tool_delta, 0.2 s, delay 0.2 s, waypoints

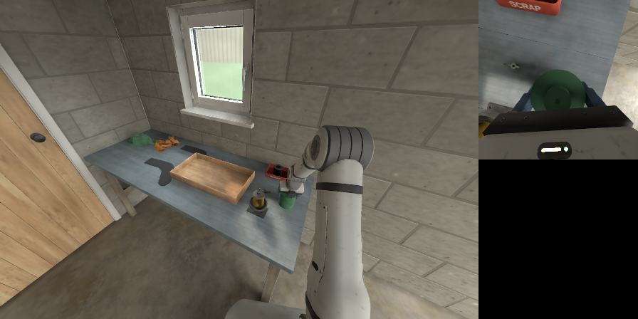R 266 669 603, 5 95 30, 99 0 -17, 84. Base. Camera 727, 0 58 82, 100 0 0

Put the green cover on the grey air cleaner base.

R510499466500500500490 B501500500
